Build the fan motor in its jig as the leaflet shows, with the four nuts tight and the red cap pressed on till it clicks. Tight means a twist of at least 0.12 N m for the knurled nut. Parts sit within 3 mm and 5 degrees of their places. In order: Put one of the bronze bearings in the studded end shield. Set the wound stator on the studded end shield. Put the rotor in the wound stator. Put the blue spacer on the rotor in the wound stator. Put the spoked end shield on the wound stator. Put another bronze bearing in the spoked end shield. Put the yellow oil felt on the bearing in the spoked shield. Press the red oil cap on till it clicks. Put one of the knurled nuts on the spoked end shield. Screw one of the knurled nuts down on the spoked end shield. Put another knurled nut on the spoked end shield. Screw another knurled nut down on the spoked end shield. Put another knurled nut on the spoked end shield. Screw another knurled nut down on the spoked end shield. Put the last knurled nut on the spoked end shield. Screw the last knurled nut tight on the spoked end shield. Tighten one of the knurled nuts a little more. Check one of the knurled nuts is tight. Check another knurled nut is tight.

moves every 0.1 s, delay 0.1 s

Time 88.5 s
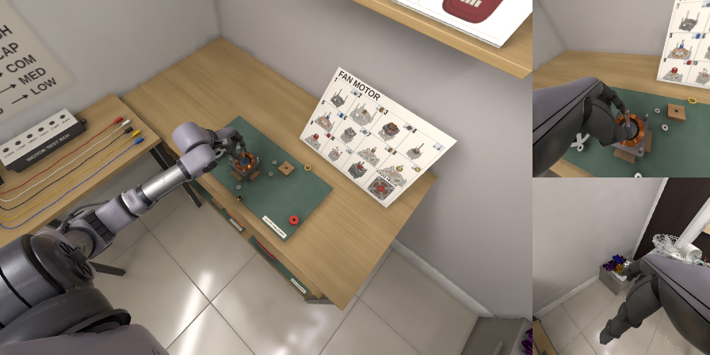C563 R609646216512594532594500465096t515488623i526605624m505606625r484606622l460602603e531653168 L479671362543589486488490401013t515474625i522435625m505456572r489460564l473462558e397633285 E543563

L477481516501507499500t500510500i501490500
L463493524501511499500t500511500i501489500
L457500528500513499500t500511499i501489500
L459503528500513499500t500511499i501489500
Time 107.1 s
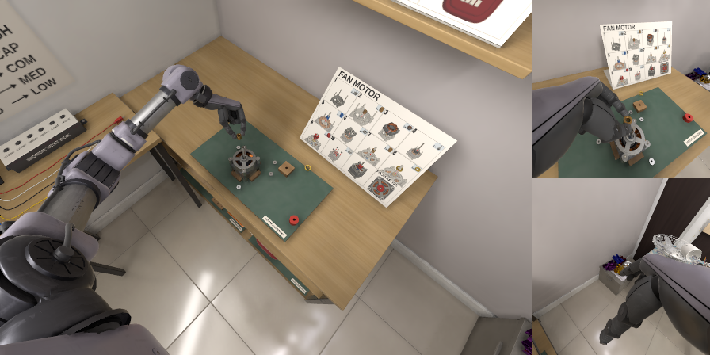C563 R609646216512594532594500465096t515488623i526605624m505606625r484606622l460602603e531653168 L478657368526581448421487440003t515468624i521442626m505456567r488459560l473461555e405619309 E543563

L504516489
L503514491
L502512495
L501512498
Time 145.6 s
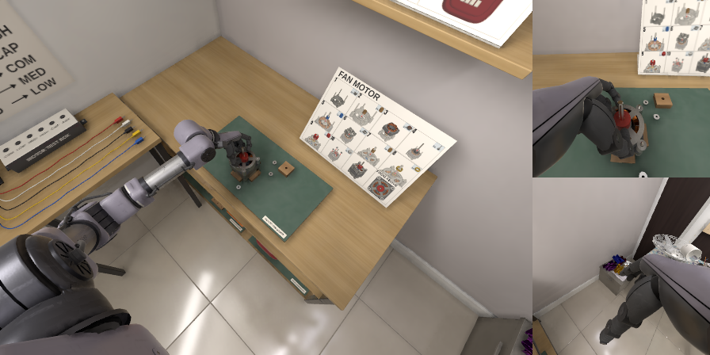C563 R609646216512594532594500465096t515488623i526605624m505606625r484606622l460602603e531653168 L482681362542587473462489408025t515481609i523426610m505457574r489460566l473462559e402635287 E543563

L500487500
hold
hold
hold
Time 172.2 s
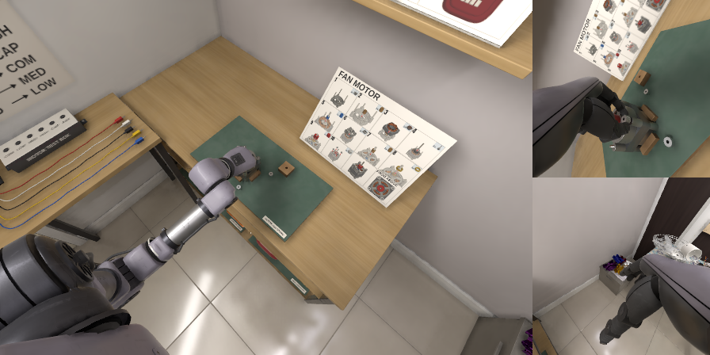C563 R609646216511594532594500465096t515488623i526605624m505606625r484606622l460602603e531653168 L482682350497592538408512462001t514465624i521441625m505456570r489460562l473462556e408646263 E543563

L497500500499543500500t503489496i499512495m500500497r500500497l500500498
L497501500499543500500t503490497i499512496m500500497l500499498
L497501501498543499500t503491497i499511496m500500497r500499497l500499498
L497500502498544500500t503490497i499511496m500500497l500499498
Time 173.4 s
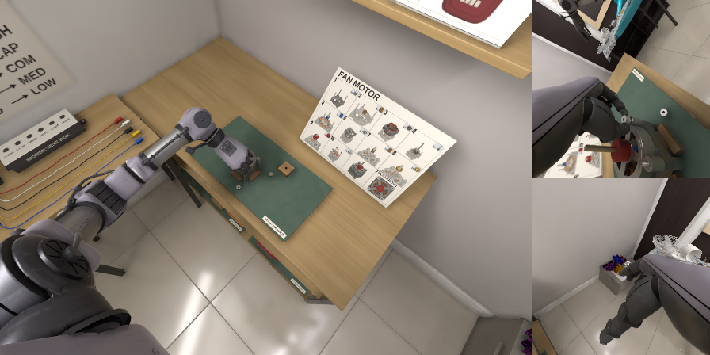C563 R609646216512594532594500465096t515488623i526605624m505606625r484606622l460602603e531653168 L482682350535593515434513574002t514466624i521441625m505455563r488457556l472460551e406630298 E543563

Lt502492498i499508497
L499500500500501500500t501498499i500502499
Lt500501500i500499500
hold
L500500500500493500500t500501500
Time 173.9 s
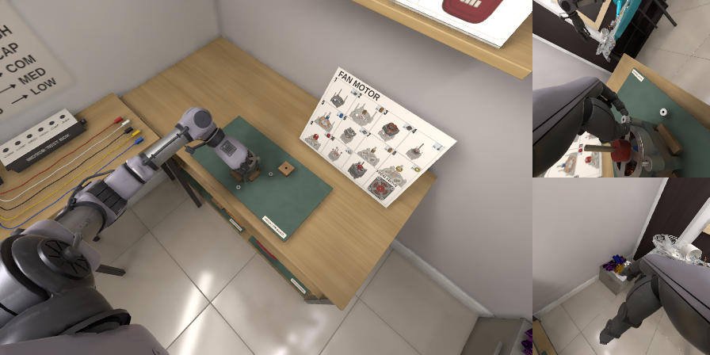C563 R609646216512594532594500465096t515488623i526605624m505606625r484606622l460602603e531653168 L482682350535593515435513575004t514467624i522440625m505455563r488457556l472460551e406630298 E543563

L500501499500472501500t500501500i500499500
L500501498500456501500t500503500i500498500
L501500497500453499500i500498499
L503499498501455498500t501503500
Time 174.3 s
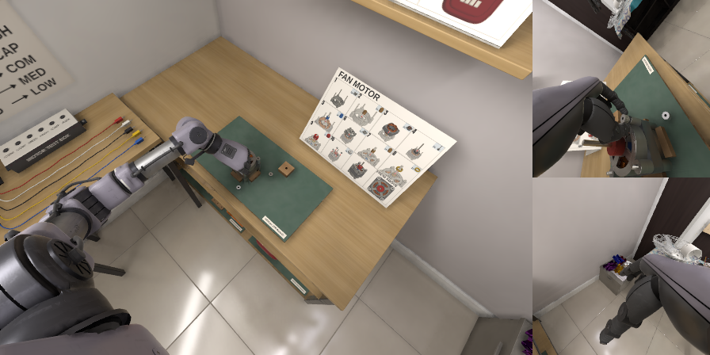C563 R609646216511594532594500465096t515488623i526605624m505606625r484606622l460602603e532653168 L481682350523593528408511538007t513468624i522437626m505455563r488457556l472460551e395630287 E543563

L503499498501457499500
L503499498501456499500
L503499500502455499500m500501505r500502504l500501504
L504499500502453500500i500500501m500502507r500501505
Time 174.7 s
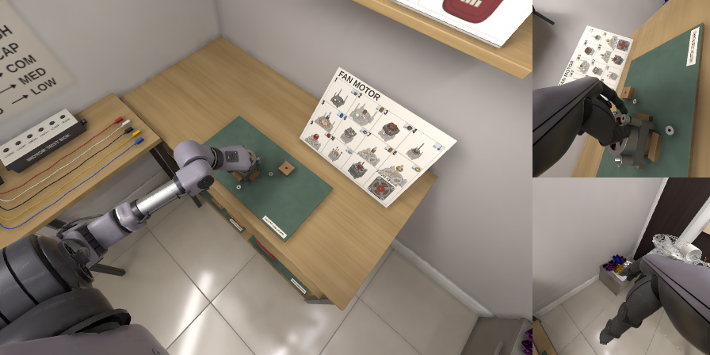C563 R609646216512594532594500465096t515488623i526605624m505606625r484606622l460602603e531653168 L482682350503593536404513475010t514471624i522436625m505455563r488457556l472460551e405644266 E543563

L503499501501450501500t501501501m500502507r500501505l500501505
L503500501501448501500i500500501m500500506r500501506l500501504
L503500501501451501500t501500501i500501500m500499505r500501506l500501504
L503499500501469501500t500496500i499505500r500501504
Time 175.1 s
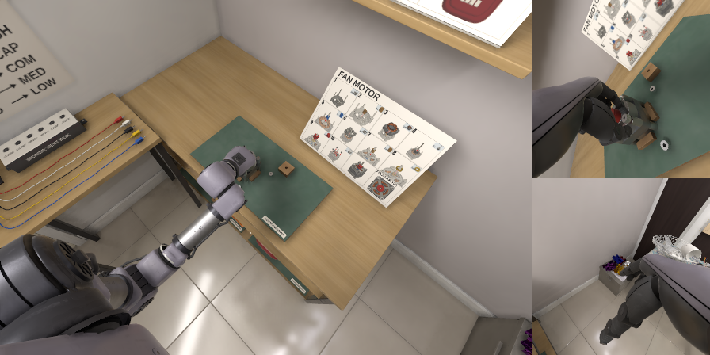C563 R609646216512594532594500465096t515488623i526605624m505606625r484606622l460602603e531653168 L481682350478593529446513417010t515471624i522436626m505457572r489459563l473462557e435653252 E543563

Lt500497499i500503499
Lt500491498i499509497m500500499r500500499l500500499
L499500500500505501500t500498500i500501500m500501500r500500501l500500501
L499500500500524501500t501497500i500505499m500500499r500500499l500501500
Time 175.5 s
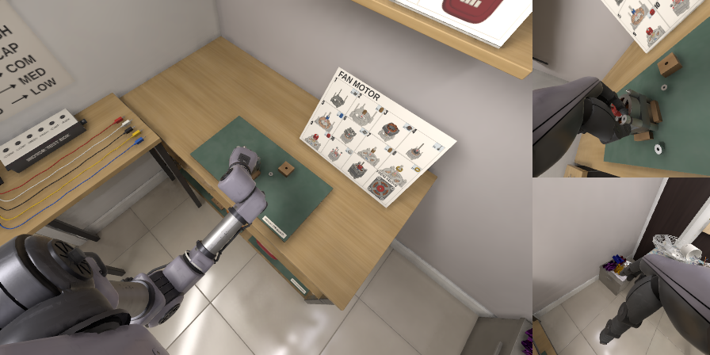C563 R609646216512594532594500465096t515488623i526605624m505606625r484606622l460602603e531653168 L482682350472593525462513409003t515466624i522440625m505456574r489460565l473462559e439654251 E543563

L497500499500542500500t501491497i499511496m500500498r500500498l500500498
L496500499500550500500t502483494i498517493m500500497r500500497
L497500499500550500500m500500497r500500497
L498499499500547499500i499518493m500500497r500500497l500500498
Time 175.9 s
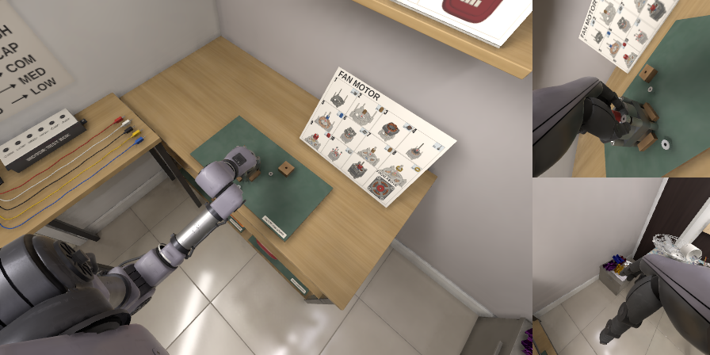C563 R609646216511594532594500465096t515488623i526605624m505606625r484606622l460602603e532653168 L482682350490592537416512447001t515465623i522441625m505457571r489460563l473462557e412648261 E543563

L497499500499545499500m500500497r500500497l500500498
L497500501499544499500t503485495m500500497r500500497l500500498
L497500501499543500500m500500497r500499497l500500498
L497500501499544500500t504486495i499516493m500500497r500499497l500499498
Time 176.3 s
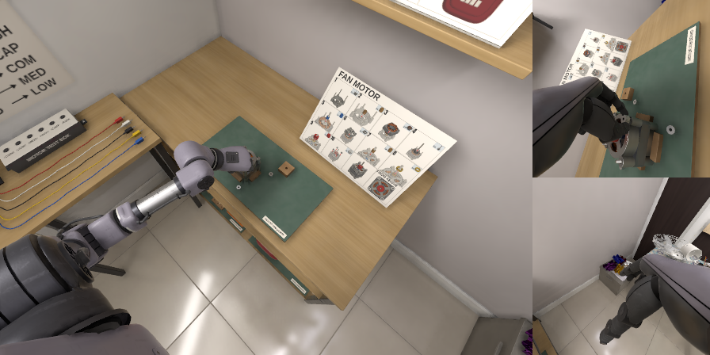C563 R609646216511594532594500465096t515488623i526605624m505606625r484606622l460602603e531653168 L482682350515592535401512510001t514465623i521441625m505456568r489460560l473462555e394632282 E543563

L497500502498547500500t504488496i499515494m500500497l500499498
L497499503498550500500m500500497r500499498l500499498
L499498502499536499500m500499498l500499498
L500499500499515499500r500499499
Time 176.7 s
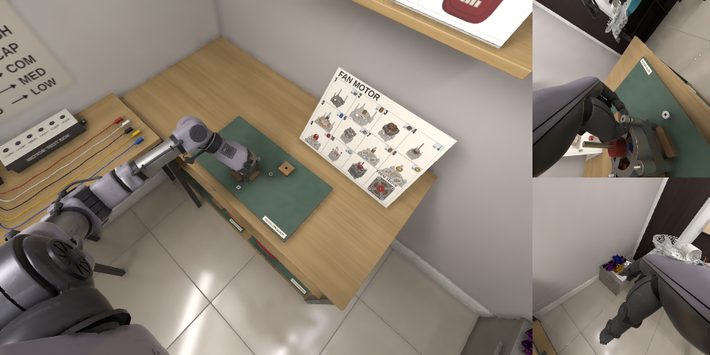C563 R609646216512594532594500465096t515488623i526605624m505606625r484606622l460602603e531653168 L482682350534592518430512570001t515465623i522441625m505456564r488458557l473461552e405630297 E543563

hold
hold
L499499499499501501500t502489497i499513495r500499500
Lt501495499i500506498
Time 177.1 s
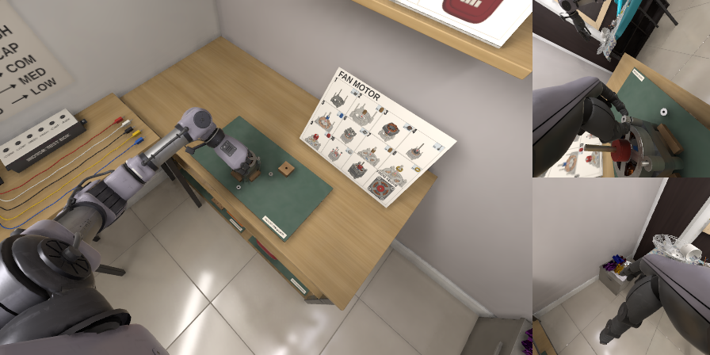C563 R609646216512594532594500465096t515488623i526605624m505606625r484606622l460602603e531653168 L482682350535592515434513574002t514465623i521441625m505456563r488458556l472460551e406630298 E543563

Lt501500500i500499500r500501500
L499500500500496500500t501500500r500501500
L500501499501476501500t501500500i500499500
L500502498500457501500t500501500i500499500
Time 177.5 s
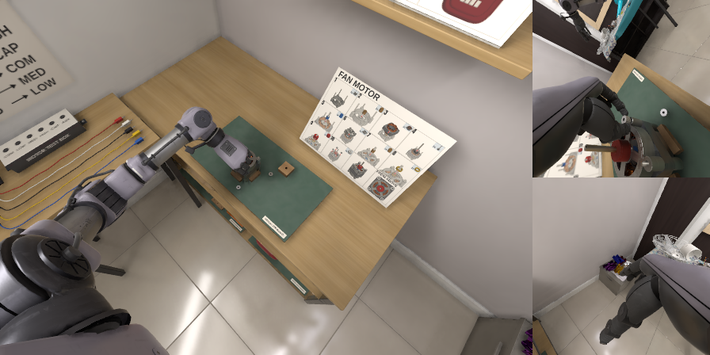C563 R609646216512594532594500465096t515488623i526605624m505606625r484606622l460602603e531653168 L482682350533593517429513570005t514467624i522439626m505456563r488458556l472460551e402630295 E543563

L500500497500453499500t500503500i500499500
L502500498501455499500i500499500
L504500498501457499500t501504500i500499499
L504498499502456499500t500501500i500500499
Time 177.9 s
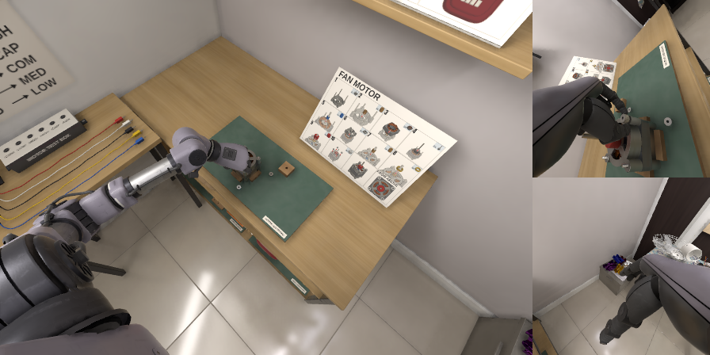C563 R609646216511594532594500465096t515488623i526605624m505606625r484606622l460602603e532653168 L482682350514593533401512510008t514469624i522437626m505456563r488458556l472460551e396635278 E543563

L503498499502456499500m500500501r500500501l500500501
L503499499501453500500i500499500m500501505r500501505l500501504
L503500500501450500500t500501500m500500506r500501505l501502505
L503500501501448501500t501501500m500500506r500501506l500502505
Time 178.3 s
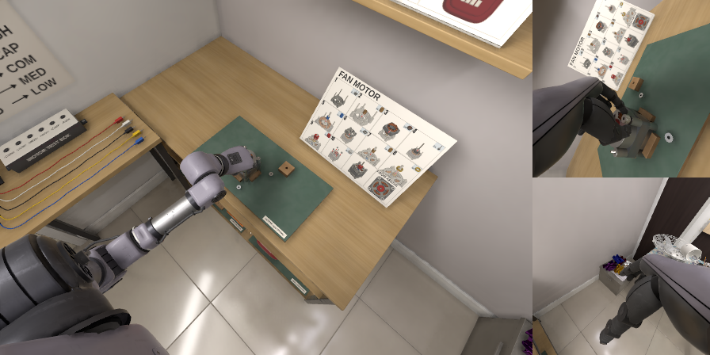C563 R609646216512594532594500465096t515488623i526605624m505606625r484606622l460602603e531653168 L482682350495593536412513454009t514470624i522437625m505456565r488458558l472461553e411647262 E543563

L503500501501449502500t501500501i500499501m500500507r500501506l500501505
L503499501501465501500t501496501i500503501
L502498500501486501500t500496500i500504500
L499500500501498502500t500498499i500502499
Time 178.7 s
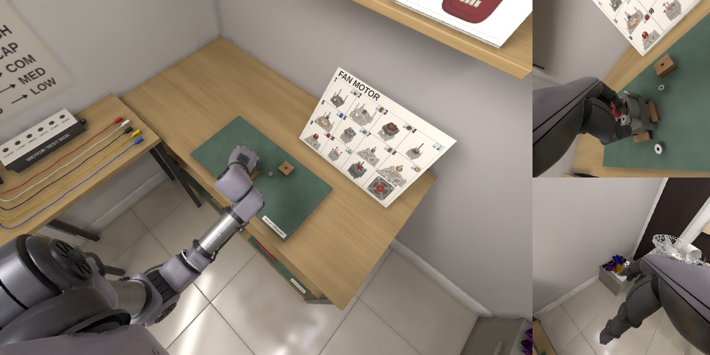C563 R609646216512594532594500465096t515488623i526605624m505606625r484606622l460602603e531653168 L482682350473593524462513408007t515469625i522437626m505456574r489460566l473463559e440654251 E543563

L499500500501502501500t500493498i499507498m500500499r500500499l500500499
L499500500500519500500t501487496i499513496m500500497r500500497l500500498
L498500499500540500500t502482494i499518493l500500497
L496500499500550500500t503481494m500500497r500500497
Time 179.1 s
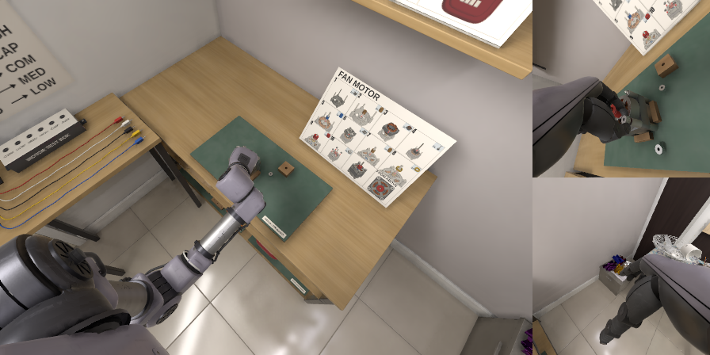C563 R609646216512594532594500465096t515488623i526605624m505606625r484606622l460602603e531653168 L482682350475593528452513413003t515466624i522441625m505456573r489460565l473463559e436653251 E543563

L497500500500550500500t503483494m500500497r500500497l500500498
L497499500500548499500m500500497l500500498
L497499500499545499500m500500497r500500497l500500498
L497500501499544500500m500500497l500500498
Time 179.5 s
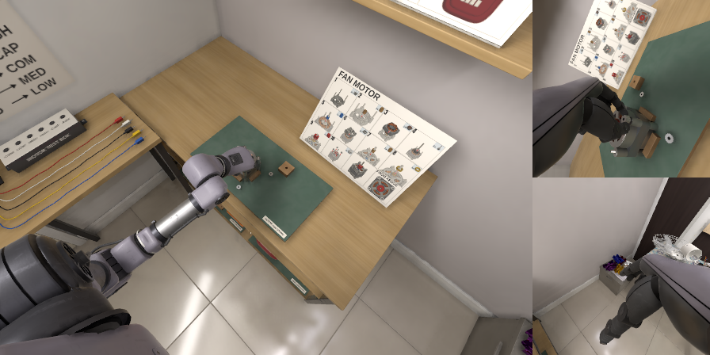C563 R609646216511594532594500465096t515488623i526605624m505606625r484606622l460602603e532653168 L482682350502592538404512475001t514464624i522441625m505456569r489460561l473463555e400641271 E543563

L497500501499543500500m500500497r500499497l500499498
L498500501499543500500
L498500502498546500500t505484494m500500497r500499498l500499498
L498500503498550500500
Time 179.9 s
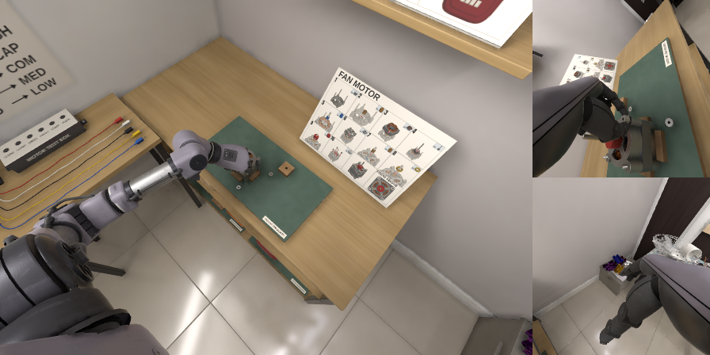C563 R609646216512594532594500465096t515488623i526605624m505606625r484606622l460602603e531653168 L482682350523593529408511539001t513464623i522441625m505456565r488459557l473462553e397629291 E543563

L499499502499540499500
L500499500499518499500t505485495m500499499r500499499l500499499
L499499499499505500500
hold
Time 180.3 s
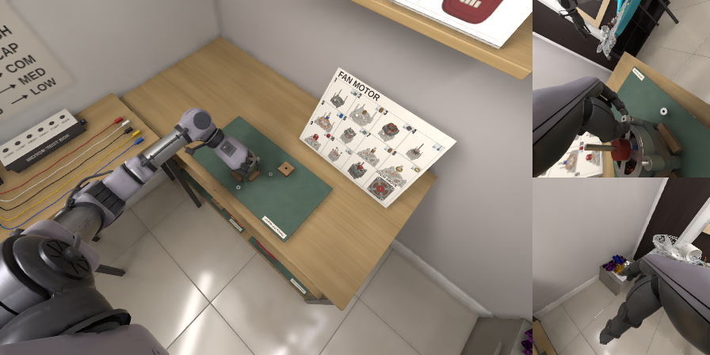C563 R609646216512594532594500465096t515488623i526605624m505606625r484606622l460602603e531653168 L482682350535592515434512574001t515464623i522441625m505456563r488458556l472461551e406630298 E543563

L500500499t504484495r500499500l500499499
Lt502492498i500508498
L499500499499501500500t500499500i500499500r500501500l500501500
Lt500500499r500501500l500501501
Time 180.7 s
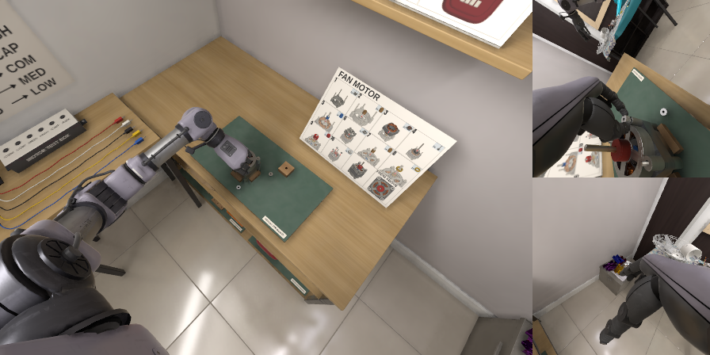C563 R609646216512594532594500465096t515488623i526605624m505606625r484606622l460602603e531653168 L482682350535593515435513574003t514466624i522441625m505455563r488457556l472460550e407630298 E543563

L500500500500500500500t501500500i500499500
L500501499500485501500t501500500i500499500
L501501498500463501500t501501500i500498500
L500501497501453500500t500502500i500498500
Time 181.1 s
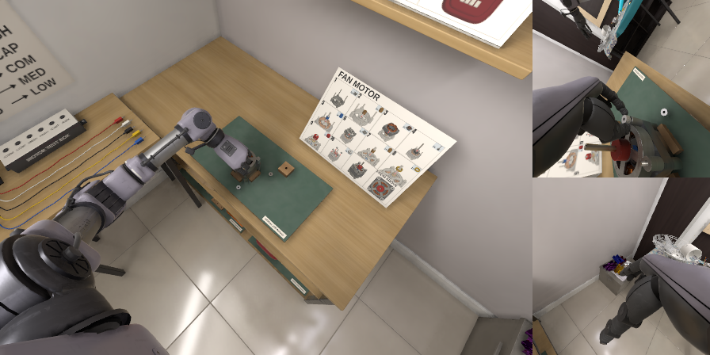C563 R609646216512594532594500465096t515488623i526605624m505606625r484606622l460602603e531653168 L482682350531593519423512563005t514466624i522438625m505455563r488458556l472461551e399629293 E543563

L501500496501453499500t501503500
L503499497501457498500
L503499498501457498500m500500501r500500501
L503499499501456499500t500502500m500501505r500501505l500501504
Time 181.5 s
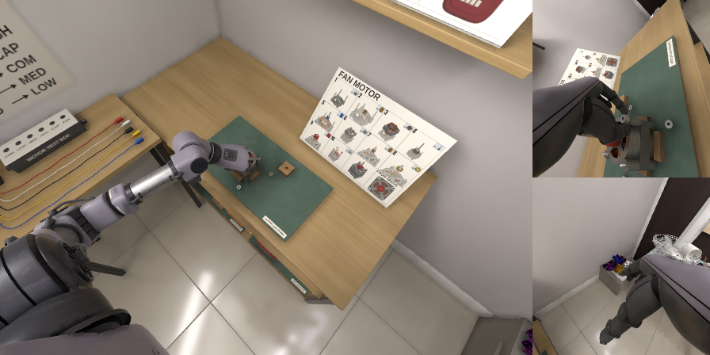C563 R609646216512594532594500465096t515488623i526605624m505606625r484606622l460602603e531653168 L482682350512593535401512500008t515469624i522437625m505455563r488458556l472461551e397638275 E543563

L503499500501455500500m500502507r500502506
L503499501502452500500i500499500m500501507r500502506l500501505
L503500501501449501500m500500506r500501505l500501504
L503499500501447501500l500501504
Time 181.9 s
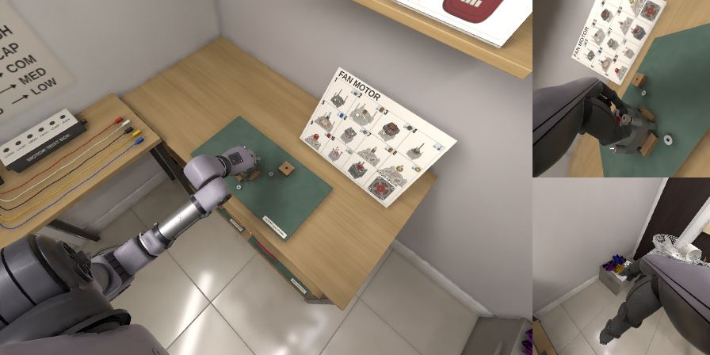C563 R609646216512594532594500465096t515488623i526605624m505606625r484606622l460602603e531653168 L481682350488593534423513437009t515471624i522436625m505457570r489460563l473462556e423652255 E543563

L504498501501456501500t501498500i500502500m500500503r500500503
L503499500501478502500t500496500i499504500l500500501
L499499501501494502500m500500501
L498500500501500501500t500497500i500503500
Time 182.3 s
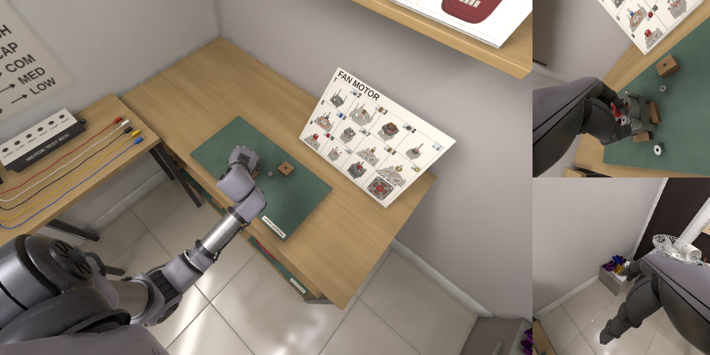C563 R609646216512594532594500465096t515488623i526605624m505606625r484606622l460602603e531653168 L482682350472593524463513408006t515468624i522438625m505457574r489460566l473463559e440654251 E543563

L499500500500511500500t501497500i500504499r500499499
L499500499500532500500t501491497i499511496m500500497r500500497l500500498
L497500499500547500500t502484494i499516493
L496500499500550500500t502483494m500500497r500500497l500500497
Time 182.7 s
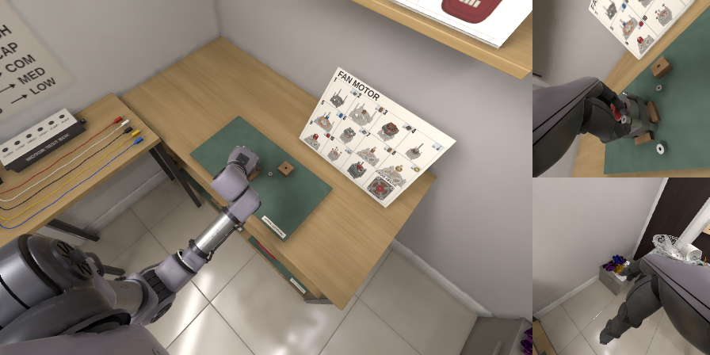C563 R609646216512594532594500465096t515488623i526605624m505606625r484606622l460602603e531653168 L482682350480593532436513424002t515466624i522441625m505457573r489460564l473463558e424652254 E543563

L497499500500549499500i499517494m500500497r500500497
L498499500500546499500m500500497r500500497l500500498
L498500500499544499500m500500497r500500497l500500498
L497500501499544500500i499516493m500500497r500499497l500500498
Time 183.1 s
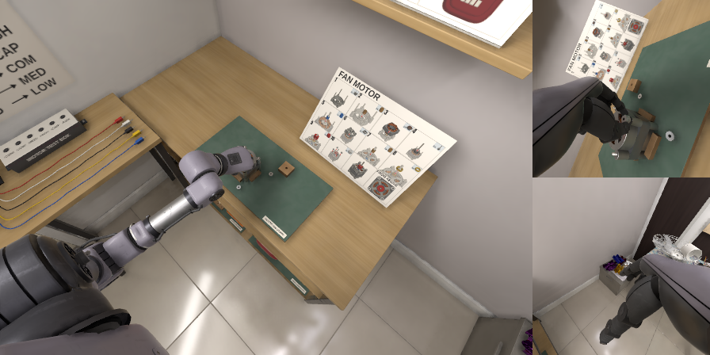C563 R609646216511594532594500465096t515488623i526605624m505606625r484606622l460602603e532653168 L482682350506592538402512485001t514465623i521441625m505457569r489460561l473463556e398638274 E543563

L497500502499543500500t504486496i499515494m500500497r500499497l500499498
L497501502498545500500t503487496i499514494m500500497l500499498
L497500502498549500500m500500497r500499498l500499498
L499499502499545499500t503488496i499513495m500499498l500499498
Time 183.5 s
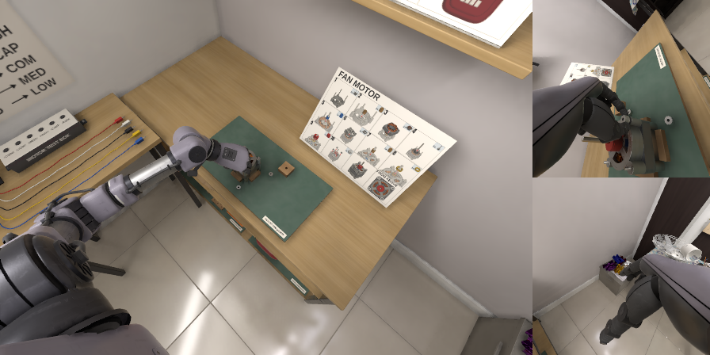C563 R609646216512594532594500465096t515488623i526605624m505606625r484606622l460602603e531653168 L482682350527593526413512548001t514464623i522441625m505457565r488459557l473462553e399629293 E543563

L500499501499528499500m500499498r500499499
hold
Lt503487496i499514495m500499499r500499499l500499499
hold
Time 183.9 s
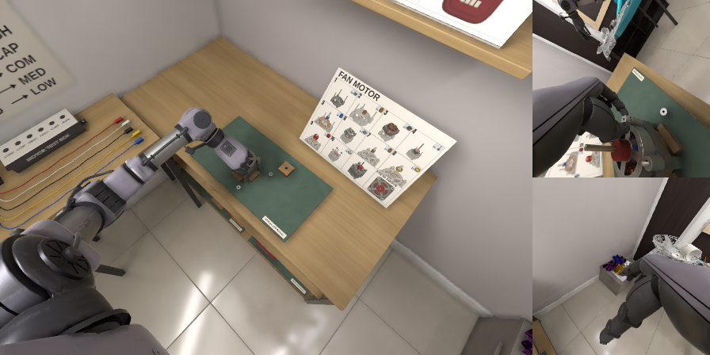C563 R609646216512594532594500465096t515488623i526605624m505606625r484606622l460602603e531653168 L482682350535592515434513574002t514465623i522441625m505456563r488458556l472461551e406630297 E543563

Lt502491497i499509496
L500500499500501500500t501498499i500502499m500501500r500500501l500501501
Lt500501500i500499500r500501501
hold
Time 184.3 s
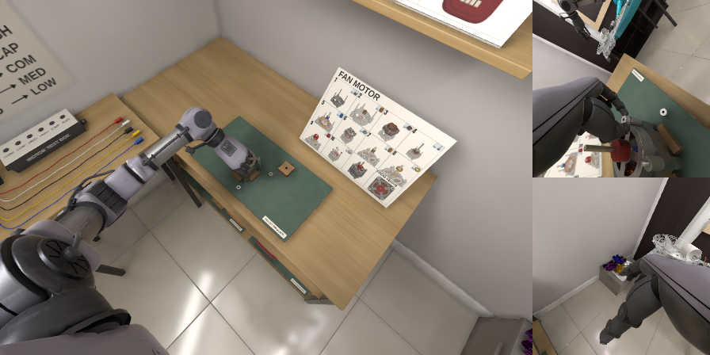C563 R609646216512594532594500465096t515488623i526605624m505606625r484606622l460602603e531653168 L482682350535592515435513575004t514467624i522440625m505456563r488458556l473461551e407630298 E543563

L500500500500493500500i500499500
L500501499500472501500t500500499i500499500
L500501498500455501500t500502500i500497500
L500500496500452499500
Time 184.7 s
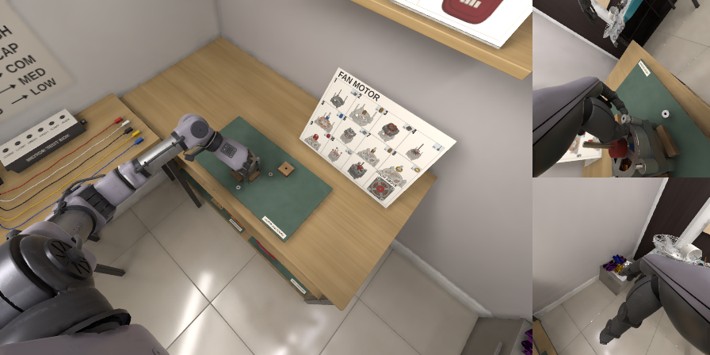C563 R609646216511594532594500465096t515488623i526605624m505606625r484606622l460602603e532653168 L482682350526593526412511546005t514467623i522438625m505456562r488458557l473461552e397629291 E543563

L502499497501455498500i500498500
L504499498501456499500i500499500
L504499499501457499500i500501500m500500502r500500501l500500501
L503499500501456500500t501501500i500501500m500501506r500501505l500501504
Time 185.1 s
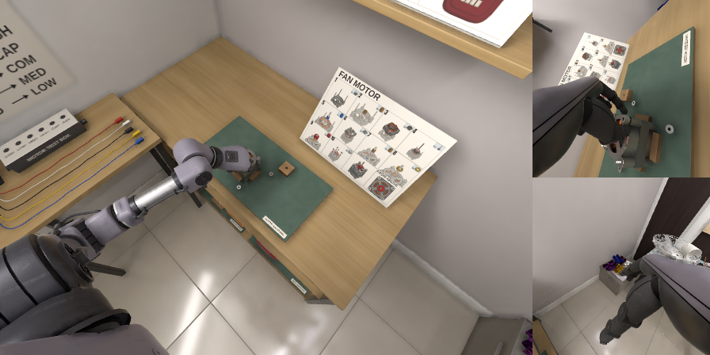C563 R609646216512594532594500465096t515488623i526605624m505606625r484606622l460602603e531653168 L482682350506593536402513483008t514469624i522436625m505456563r488458557l473461552e400640271 E543563

L502499501502453500500t501502500i500500501m500502507r500501505l500501505
L503500501502450501500i500499500m500501507r500501506l500501505
L503500500501448501500m500499506r500501505l500500504
L504499501501450501500t501500501i500503500l500500503
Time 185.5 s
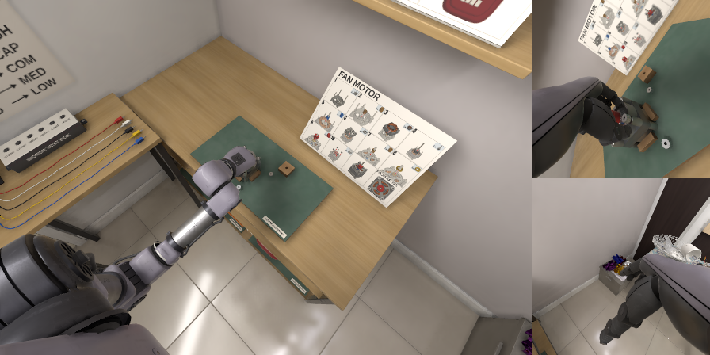C563 R609646215512594532594500465096t515488623i526605624m505606625r484606622l460602603e531653168 L481682350480593530439513421009t515471624i522436626m505457572r489460564l473462558e429653253 E543563

L503499501501469501500t500496501i499505500r500500502
Lm500500501
L498500500500499502500t500498499i500503499
L499500500500501501500t500493498i499508498m500500499r500500499l500500499
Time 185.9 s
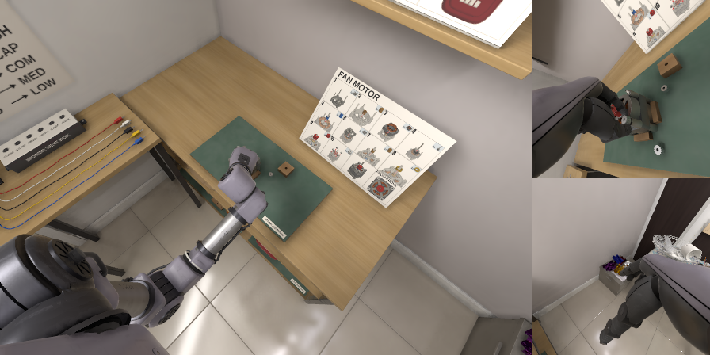C563 R609646216512594532594500465096t515488623i526605624m505606625r484606622l460602603e531653168 L482682350472593525462513408005t515468625i522439626m505456574r489460566l473462560e440654251 E543563

Lt501491497i499511496m500500497r500500497l500500497
Li499510497
Lm500500497r500500497
Lm500500497r500500497l500500498
L499500499500504500500t501494498i499508497m500500497l500500498
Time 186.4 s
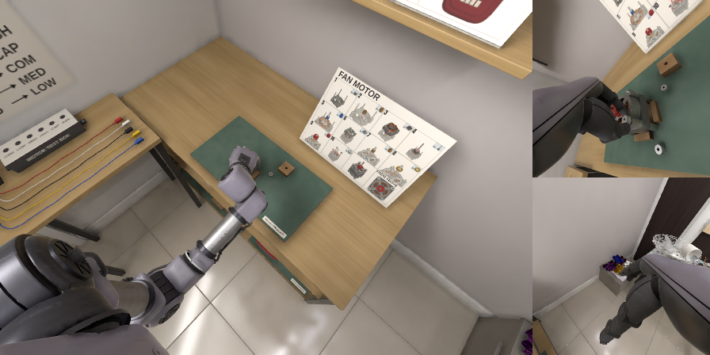C563 R609646216512594532594500465096t515488623i526605624m505606625r484606622l460602603e531653168 L482682350472593525462513408002t515466624i521441626m505456570r489460562l473462557e440654251 E543563

L498500499500523500500m500500497r500500497l500500498
L497500499500542501500t501495499m500500497l500500498
L496500499500550500500t502493498i499508497m500500497r500499497l500499498
L497500499500550499500t502490497i499512495m500500497l500499498
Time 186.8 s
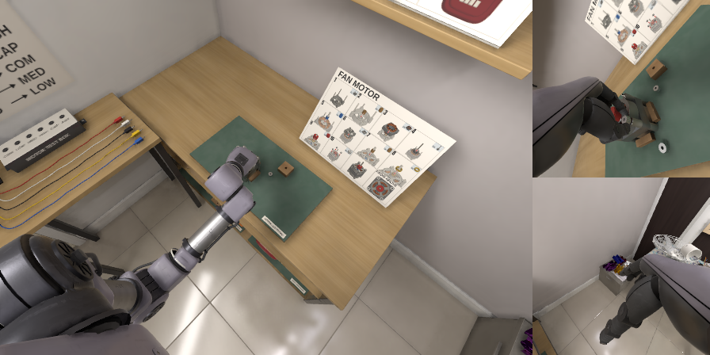C563 R609646216511594532594500465096t515488623i526605624m505606625r484606622l460602603e531653168 L482682350484592534428512432003t515466624i522441626m505456566r489460559l473462554e420651256 E543563

L497500499500547499500t502488496i499515494l500499498
L497500500499544500500t502486496i499516494m500499498r500499499
L497500500498544500500t502484495i498518493l500499499
L497500501498543499500r500499499l500499499
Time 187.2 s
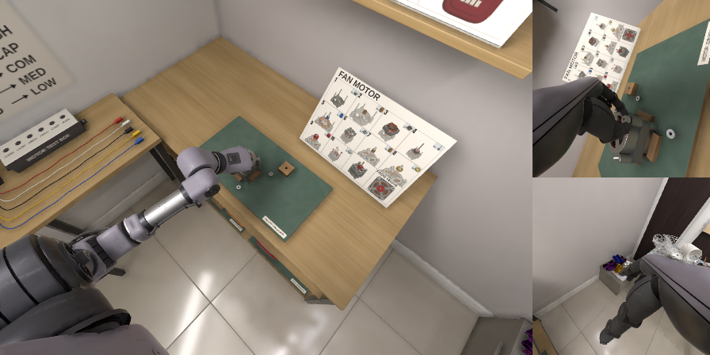C563 R609646216511594532594500465096t515488623i526605624m505606625r484606622l460602603e531653168 L482682350509592537401512495002t514466624i521441625m505456563r488458557l473461552e396636278 E543563

L497500502499542500500t504486495i499516493r500499499
L497500502499546500500t504489497i499514495
L498500503499550500500t504492498i499512496
L499499502499536499500t503493498i499511496
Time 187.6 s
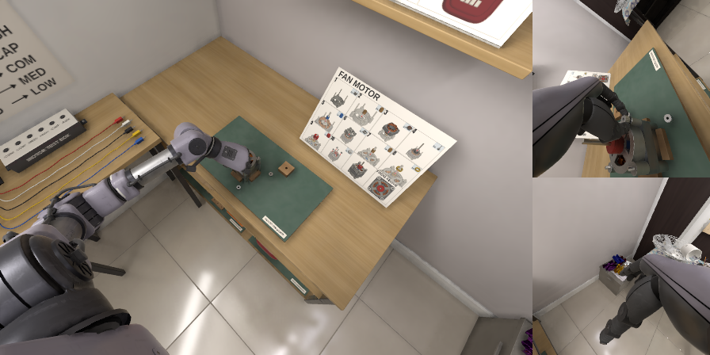C563 R609646216512594532594500465096t515488623i526605624m505606625r484606622l460602603e531653168 L482682350527593526414511550002t514465624i521441625m505455563r488457556l472460551e397629292 E543563

Lt502495499i499510497
Lt501496499i500508498
Lt501497499i500506498m500500501r500500501l500500501
Lt501498499i500504498r500501502
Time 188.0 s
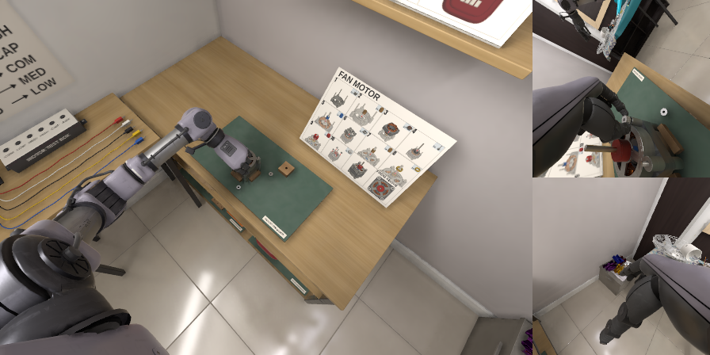C563 R609646216512594532594500465096t515488623i526605624m505606625r484606622l460602603e531653168 L482682350535592515434513574003t515467624i521441626m505455563r488457556l472460551e406630298 E543563

L499500500499501500500t501499500i500502500r500500501
Lt500499500i500500501m500500499r500500499l500500499
Lt500501500i500499500m500500499l500500499
L500500500500498500500
